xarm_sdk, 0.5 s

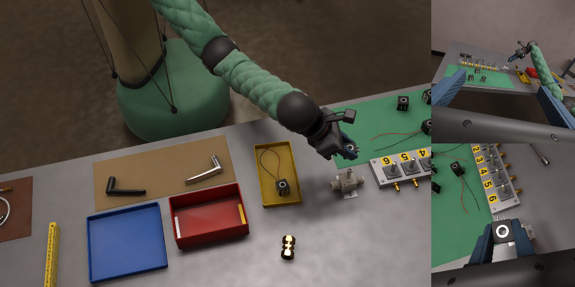R 955 -600 129, 56 29 -78, 46 -89 0, 28. L 858 93 302, 29 -95 -7, -95 -30 12, 110. Camera 1074 -1353 1185, -33 50 -80, 90 42 -11
right.set_servo_cartesian([955.0, -600.0, 128.9, -179.9, -38.8, 27.4])
right.set_gripper_position(213)
left.set_servo_cartesian([858.1, 93.3, 302.3, 119.6, -81.8, -12.3])
left.set_gripper_position(850)

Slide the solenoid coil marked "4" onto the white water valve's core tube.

right.set_servo_cartesian([967.6, -624.4, 105.4, -179.9, -39.2, 35.8])
right.set_gripper_position(137)
left.set_servo_cartesian([858.1, 93.0, 302.2, 119.5, -81.9, -12.2])
